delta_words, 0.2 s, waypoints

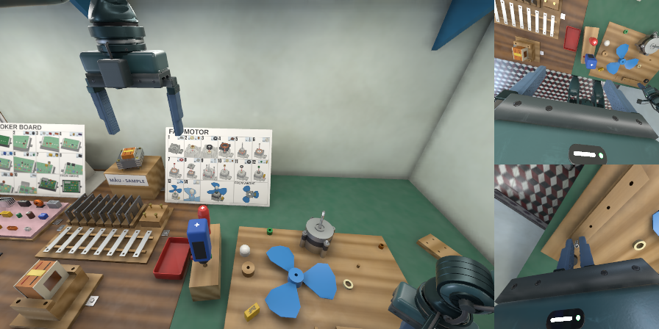R 331 530 165, 1 100 -1, -74 2 67, 12. L -183 145 350, 0 100 0, 100 0 -5, 110. Base. Camera 585, 0 54 84, 100 0 0

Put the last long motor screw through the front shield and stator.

R right 0 close 12
